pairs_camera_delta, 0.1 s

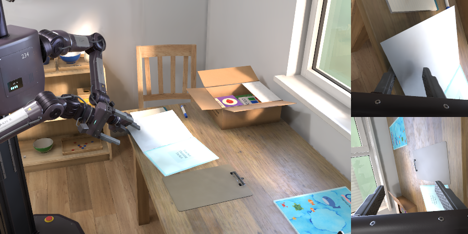R -183 48 1446, 85 40 35, -51 79 34, 90. L -205 63 2022, 59 40 70, 80 -42 -43, 46. Camera 1056, 0 -88 -47

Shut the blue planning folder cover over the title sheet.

R: position x=+0 y=-1 z=+0 rotation rx=+0.0 ry=+0.0 rz=-0.1 | L: position x=+3 y=-11 z=-19 rotation rx=+4.9 ry=+4.6 rz=+3.0
